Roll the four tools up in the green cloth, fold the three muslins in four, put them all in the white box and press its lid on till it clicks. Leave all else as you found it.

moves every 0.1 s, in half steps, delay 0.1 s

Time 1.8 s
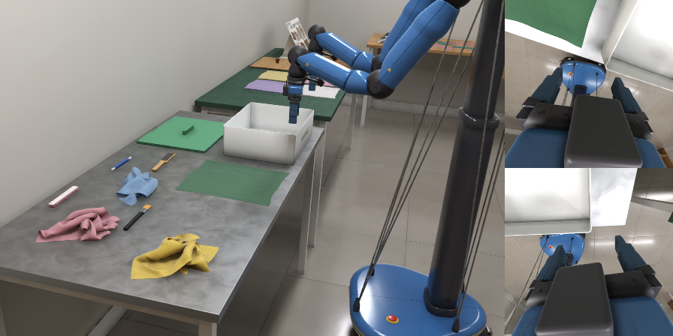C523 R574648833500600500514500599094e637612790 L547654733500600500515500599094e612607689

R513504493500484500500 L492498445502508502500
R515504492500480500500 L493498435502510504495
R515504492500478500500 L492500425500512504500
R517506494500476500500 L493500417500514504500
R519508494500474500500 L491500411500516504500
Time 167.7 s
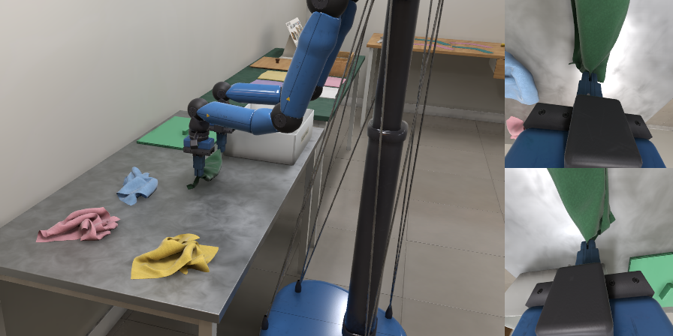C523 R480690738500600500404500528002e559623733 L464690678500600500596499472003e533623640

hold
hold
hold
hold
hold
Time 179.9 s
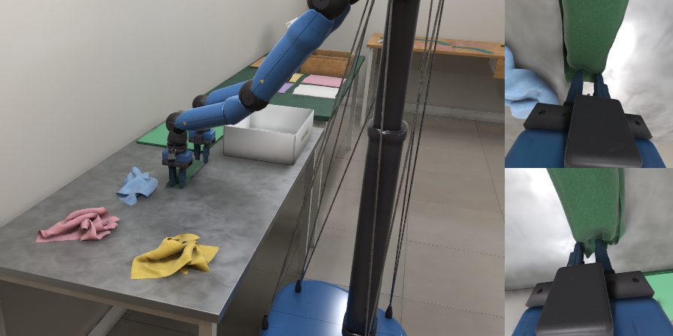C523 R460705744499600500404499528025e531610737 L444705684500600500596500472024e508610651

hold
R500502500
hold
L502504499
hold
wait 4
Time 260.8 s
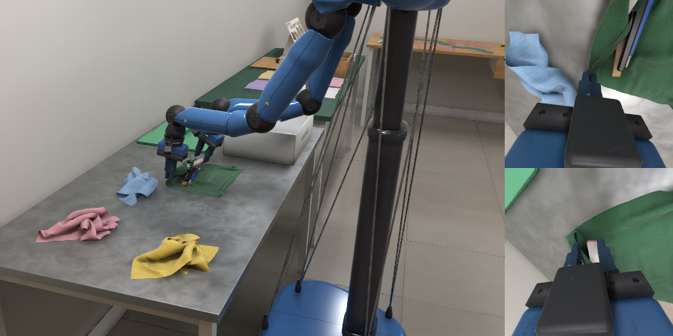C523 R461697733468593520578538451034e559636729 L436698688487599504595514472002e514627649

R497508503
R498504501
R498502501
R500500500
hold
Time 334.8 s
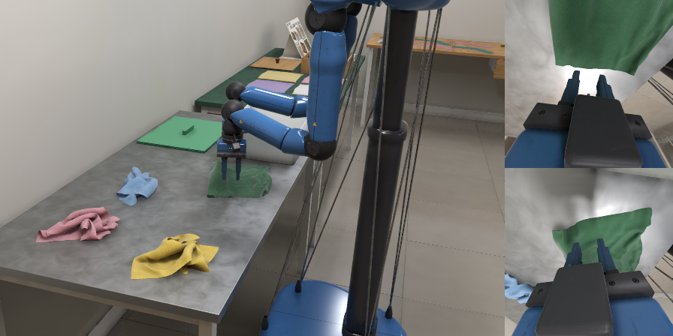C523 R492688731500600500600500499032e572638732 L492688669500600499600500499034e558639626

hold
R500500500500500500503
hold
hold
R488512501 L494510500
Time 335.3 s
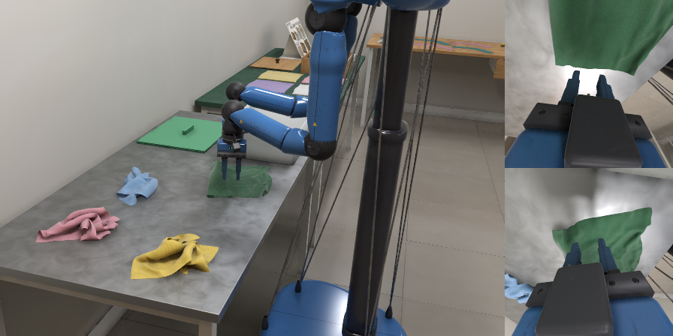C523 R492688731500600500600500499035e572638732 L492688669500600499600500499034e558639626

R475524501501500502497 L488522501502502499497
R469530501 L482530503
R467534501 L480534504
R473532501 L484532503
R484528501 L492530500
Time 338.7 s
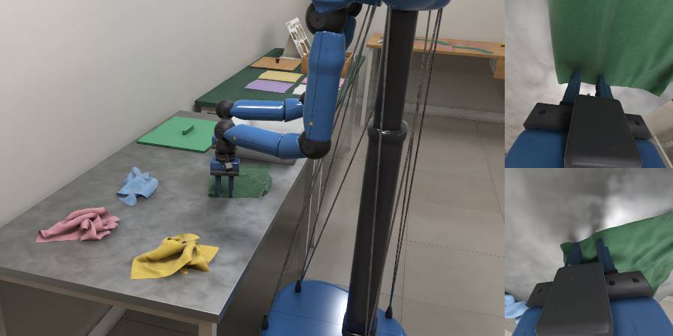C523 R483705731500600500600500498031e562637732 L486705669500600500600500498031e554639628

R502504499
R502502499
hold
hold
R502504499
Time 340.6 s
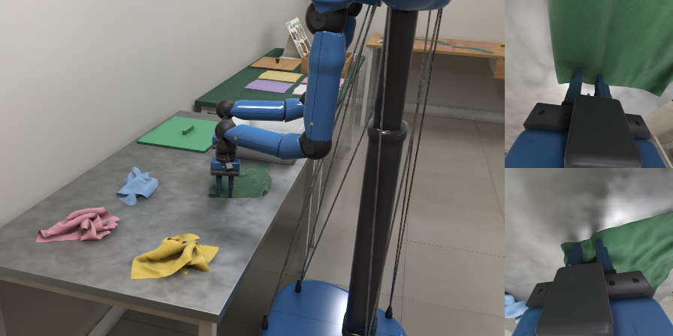C523 R483705731500600500600500498028e563637732 L486705669500600501600501498027e554639628

R504504499502500499497
L500504500498500501497
hold
hold
R502504501499500498491 L500504500500500500491
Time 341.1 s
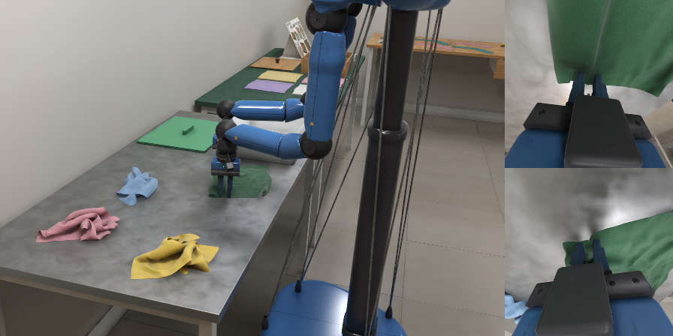C523 R484705731500600501600500498019e563637731 L487705669499600500600501499019e555639628

R502504501499500498491 L502504499500500500490
R504506501500500500495 L502504499499500498495
R504504501500500500495 L502506499
R506504500 L502504499500500500500
L504504499
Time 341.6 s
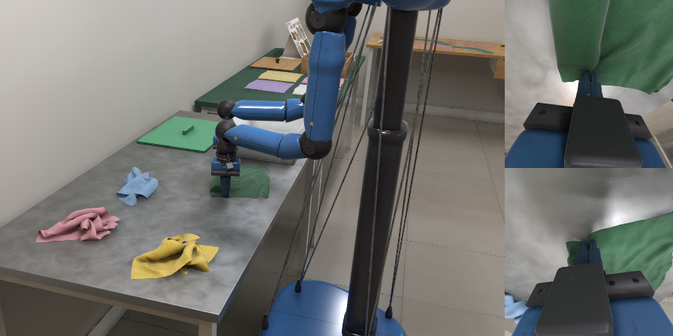C523 R484705731500600500600500498006e564637732 L487705669500600500600500499004e554639628

hold
R504504499499500498490
L502506499
hold
hold
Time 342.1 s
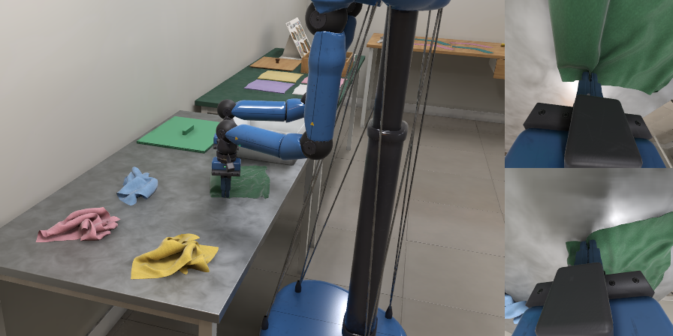C523 R485705731500600500600500498006e564637732 L487705669499600500600501499004e555639627

hold
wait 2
R500498500501500502500 L502500499500500500500
R498492501499498504500 L500492500499502502500
R496486501500498506500 L496486501499502504500
R496480501500500506500 L496480501500500506500
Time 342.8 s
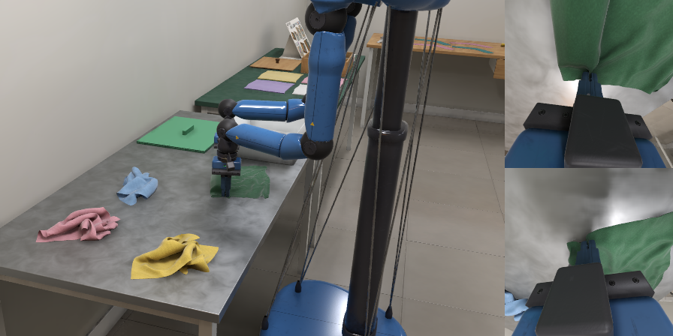C523 R485704731498600500600502499003e565637732 L487704670498600500600502498004e556639627

R496480499500500506500 L494480502500500506500
R494480500500500508500 L494482502500500506500
R491482498500500508500 L490480501500500508500
R487482498500500508500 L486480502500500508500
R487480498500500506500 L484482503500500506500
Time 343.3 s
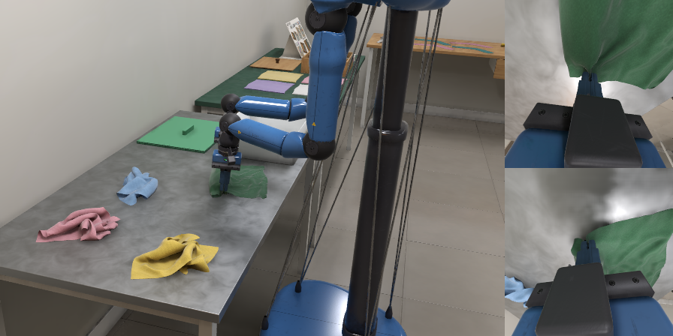C523 R483699731492600500600508499003e568638732 L485699670492600500600508498004e557639626

R489482499500500506500 L486484502500500506500
R490488501500500506500 L490488501502500506500
R494492500 L494492502501500504500
hold
L498498501
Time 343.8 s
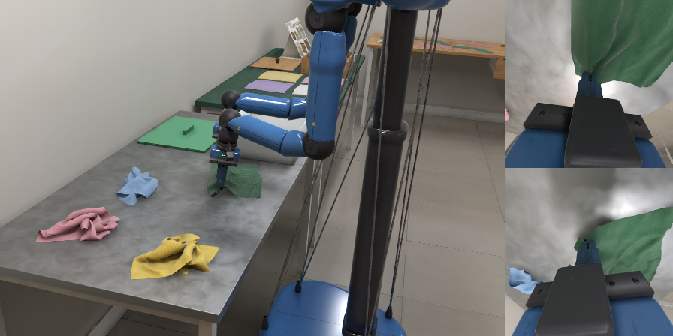C523 R480695731486599500599514499003e568638732 L482695670487599500599513498004e557639626

hold
hold
hold
hold
R496498499500500494500 L498498499500500494500
R494496500500500485500 L492496500500500485500
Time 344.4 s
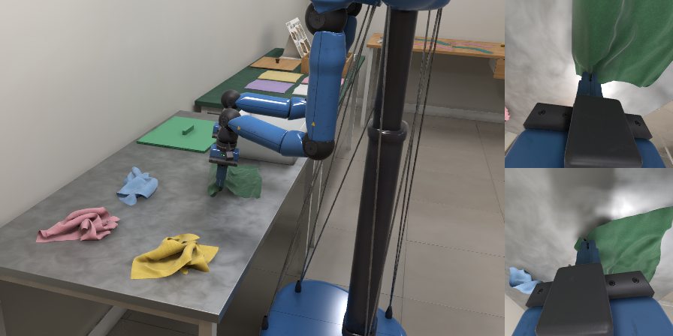C523 R480695731487599500599513499003e568638731 L482695670487599500599513498004e556639626

R490492501500500477500 L487494500500500477500
R485492500500500473500 L484492501498500471500
R484490501499500469500 L482490501499500469500
R485488500499500467500 L484488501499498469500
R487486500500500471500 L485488500499500469500
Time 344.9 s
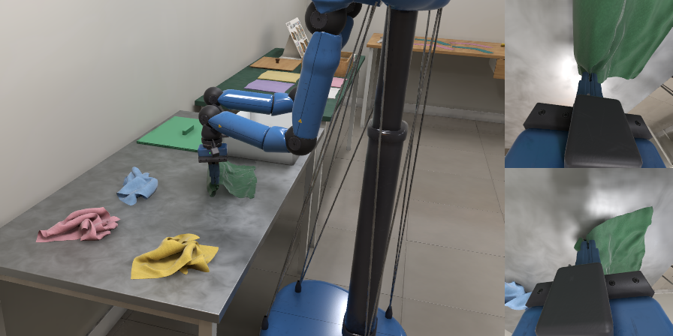C523 R477693731512599500599488499003e552633731 L478693670512599500599488498004e544638633

R489488499501500475500 L485488500499500473500
R494492500500500479500 L489490499499500482500
R496494501500500487500 L494492500500500487500
R498494501498500494500
R502496499499500498500
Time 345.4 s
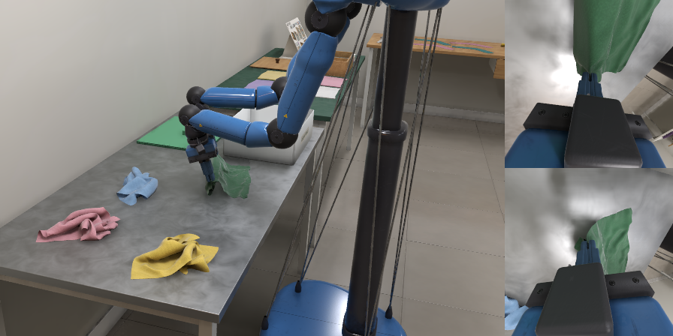C523 R474691731530595500595470499003e536626731 L474691670531595500595469499004e530635638

hold
R500500500
hold
hold
hold
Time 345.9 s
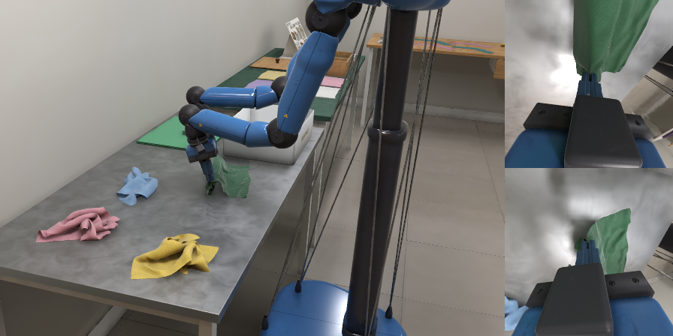C523 R474691731531595500595469499003e536625731 L475691670531595500595469499004e530635638

hold
hold
hold
hold
hold
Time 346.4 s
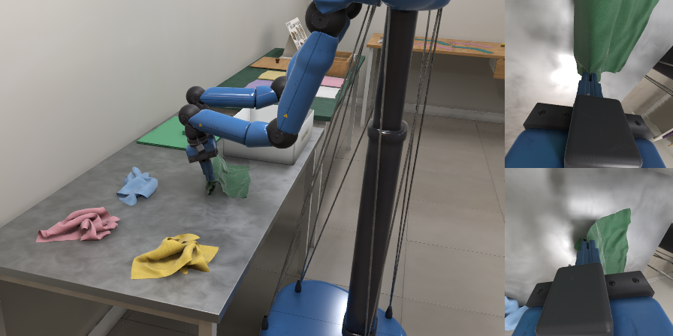C523 R474691731531595500595469499003e536625731 L475691670530595500595470499004e530635638

hold
R502494499 L500494500
R502480499e500482500 L500480500e498482501
R500464500e500464500 L500464500e498464501
R500452500e500456500 L502452499e498456501
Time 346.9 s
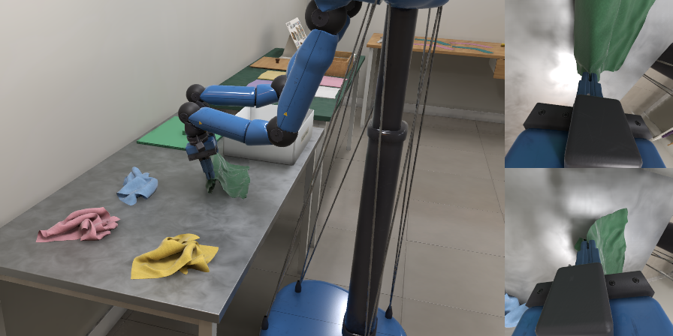C523 R474687731531595500595469499003e536624731 L474687670531595500595469499004e530634639

R502450499e502460499 L502450499e500458500
R500454500e500460500 L502454499e498460501
R500460500e500460500 L500460500e498460501
R500462500e500460500 L500462500e498460501
R500468500e500460500 L500468500e498460501
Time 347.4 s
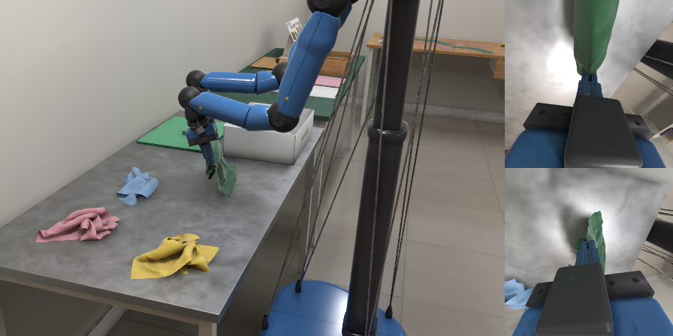C523 R474675731531595500595469499003e536613731 L475675670530595500595470499004e530622638

R500482500e498470501 L502484499e498470501
hold
hold
hold
hold
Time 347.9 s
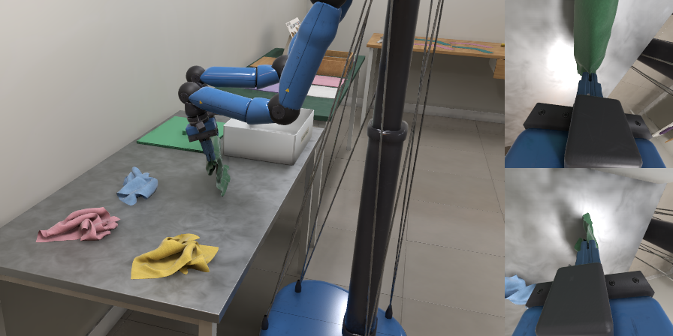C523 R474672731531595500595469499003e536606731 L475672670531595500595469499004e530616638

L500498500
hold
hold
hold
hold
R496496501501502502500 L490496503500502500500
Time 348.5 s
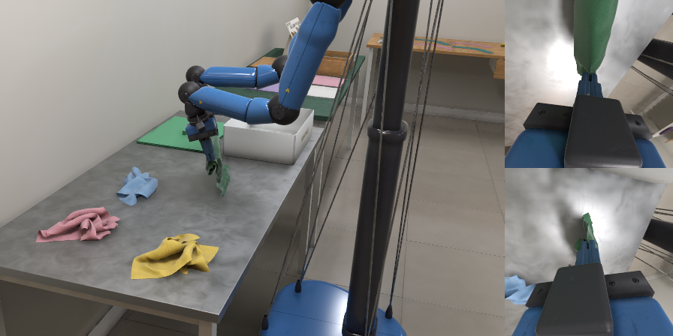C523 R474672731531595500595469499003e536607731 L475672670530595500595470499004e530616638

R493494504499504502500 L481492506500504500500
R492492507499506502500 L473488508499506502500
R488488508501508504500 L467486509499508504500
R486484508501510504500 L465486510499508504500
R486484510499510504500 L464484511502510506500
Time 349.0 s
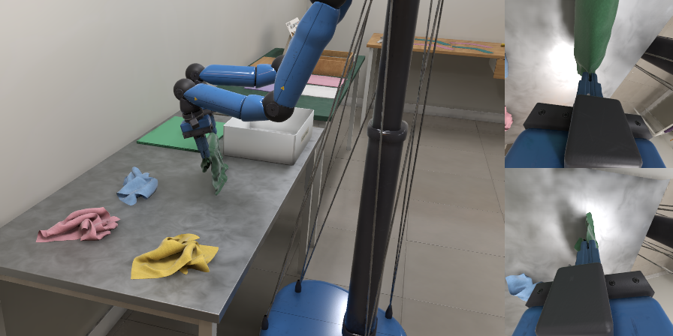C523 R472670732528596499596472494003e535606732 L469670672529596498595471495004e525615641

R486484510499508504500 L462482513502510506500
R486482510501508504500 L464482513499508504500
R486480510502510506500 L466480512500508506500
R486480510502510506500 L468478511502510506500
R487476512502508506500 L468476513502510506500
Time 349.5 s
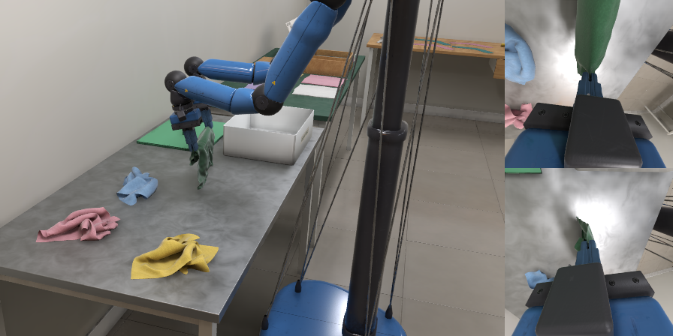C523 R468665735524597497596476486003e534605734 L459665675524597496596476486004e518611645

R487472512500508506500 L467472516502508506500
R487472512500510506500 L470472517502508506500
R489474512501508504500 L472476517502508506500
R490480509501506504500 L479480512501506504500
R493486506 L486486508501504504500
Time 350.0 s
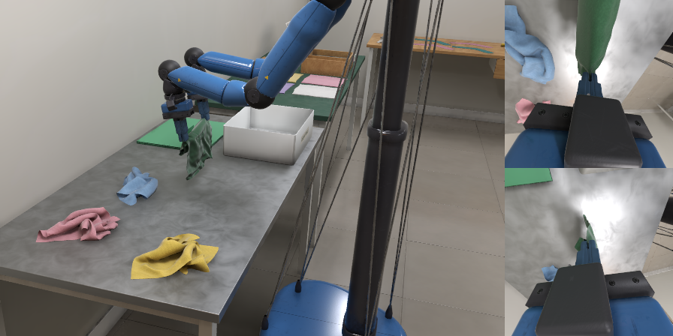C523 R464659738518598495596481478003e533605735 L450659679519598496596481478004e511607648

R499492502501502502500
L498496501
R502500499
hold
hold
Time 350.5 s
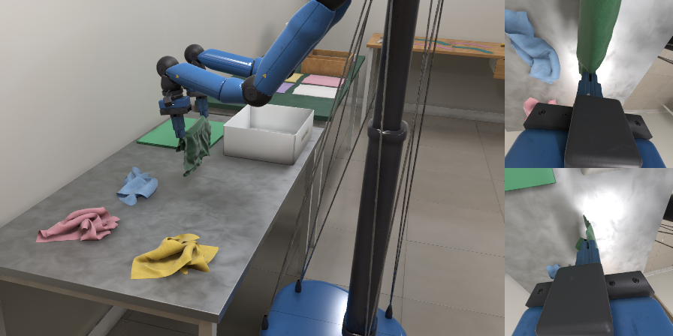C523 R463657739516599496595483476003e533605735 L448657681517598496595483476004e510606649

hold
hold
L502500499
hold
hold
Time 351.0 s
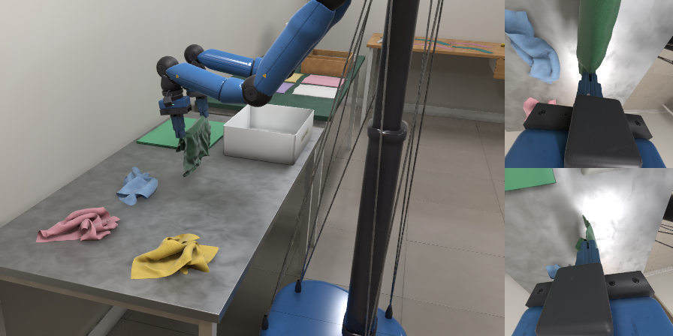C523 R463657739517599496595483476003e533605735 L448657680517598496595482476004e510606649

hold
hold
hold
R504510501499502498500 L502510501499502498500
R511520501499504498500 L507520502499504498500
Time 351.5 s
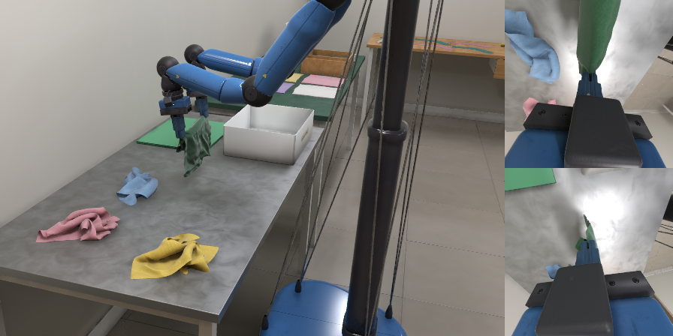C523 R463657739517599496595483476003e533605735 L448657680517598496595483476004e510606649

R515528500499504498500 L509528502499504498500
R517534501499504496500 L513534500499504496500
R518536499 L515536500499504496500
R520532496499502496500 L514534498
R521530494 L516530497499502498500
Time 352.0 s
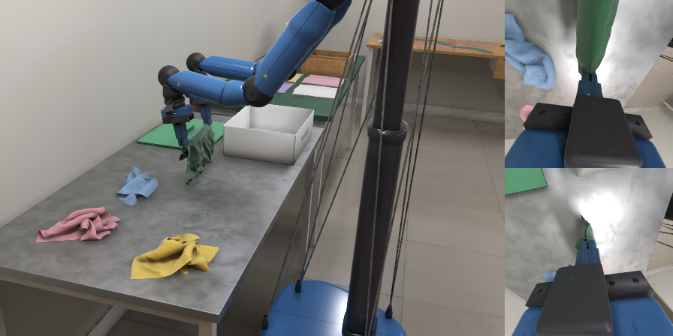C523 R467665739519598494594480473003e536606736 L451665681520598494594479473004e511607649

R519526494499500498500 L517526495499500496500
R523526493499500496500 L521526494499500496500
R525526493 L523526493
R525524493499500496500 L525524493499500498500
R525522493 L527522492499500496500
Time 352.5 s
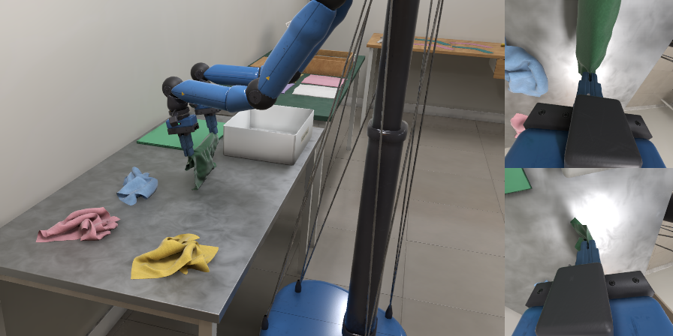C523 R473673737522597493593477472003e539609735 L456673680523597493593476472004e514608648

R527524492499500496500 L529524492499500496500
R527522492 L526522490499500496500
R527522492499500496500 L528522490
R527522492499500496500 L529522492499500496500
R526522490499500496500 L529522492
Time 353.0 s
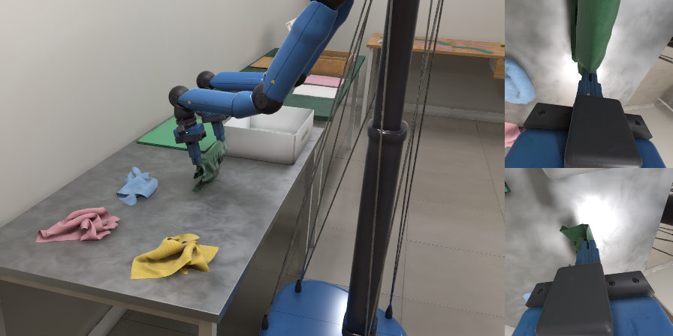C523 R480680735526596492592473473003e544611734 L463680677526596492592473472003e519611646

R526522490 L526520490499500496500
R527520492499500496500 L526520490499500496500
R529520492 L527520492499500496500
R529520492499500496500 L529520492499500496500
R529518492499500496500 L529520492499500496500
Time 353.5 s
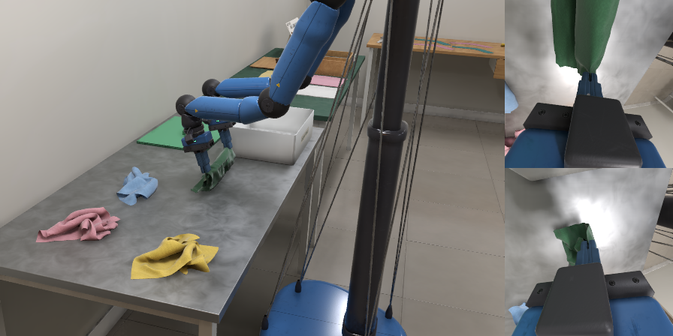C523 R488686733529595492591470473003e549613734 L471686675529595491591470473003e523613644

R531518491499500496500 L529518492499500496500
R531518491499500496500 L531516491499500496500
R531516491499500496500 L533516491499500496500
R531514491499500496500 L533516491499500496500
R535514490498500494500 L536516489499500496500
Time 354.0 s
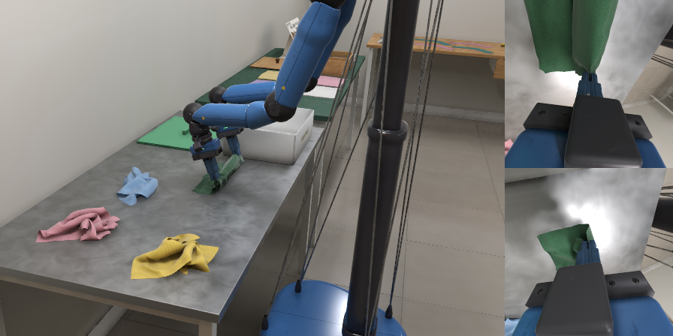C523 R496691731533594491590466474003e554615733 L479691672533594490590466473003e528615642

R540516488 L538514489499500496500
R534512488499500496500 L532512489499500496500
R525508493 L524508491499500496500
R512502497 L513504496
hold
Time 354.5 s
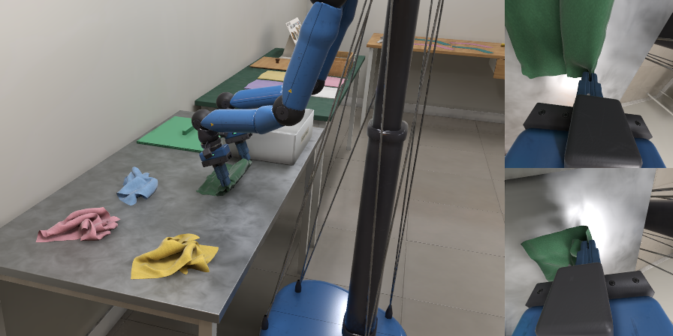C523 R505695728536593490589463474003e560617732 L488695670536593489589462474003e534617639

R500500500
hold
hold
R498496501499502496500 L496496501499500498500
R494494502498502494500 L492492502499500496500
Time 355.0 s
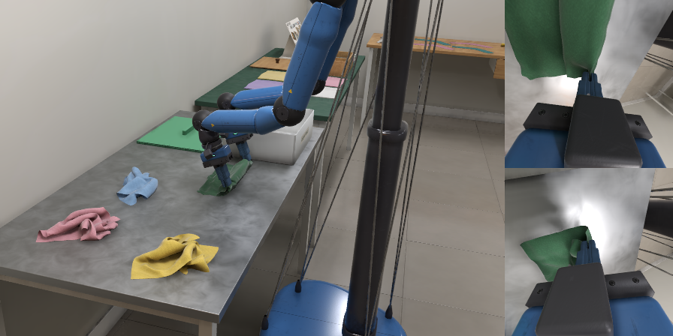C523 R505695728536593490589463474003e561617732 L489695670536593489589462474003e534617639

R488490503496500493500 L488490503498500494500
R487488504496500493500 L487490504498500492500
R485490504498500492500 L485488504498500492500
R485490504498500494500 L485488506498500492500
R485490506499500496500 L485492506
